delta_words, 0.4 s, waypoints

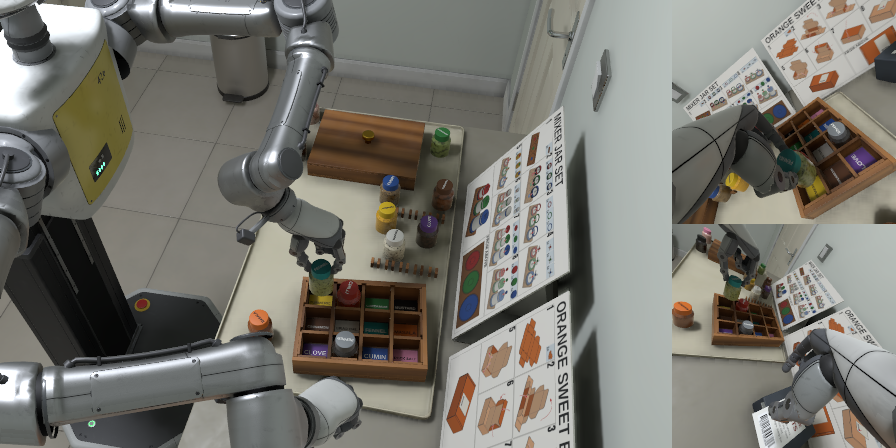R -16 905 391, -1 100 0, 70 1 72, 32, tips 13 17 134, 16 84 135, 7 47 80, -11 44 72. L -22 944 712, 5 100 0, -99 5 9, 18, tips 14 -25 134, 17 -70 136, 7 -47 70, -11 -45 62. Base. Camera 1099, 0 76 65, 100 0 0

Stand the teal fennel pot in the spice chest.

R right 0 close 1t500500500i500500500m500500499r500500500 L right 89 down 17 near 44 tipaway 0 close 15t502482495i502518495m500499498r499498498 B500500500
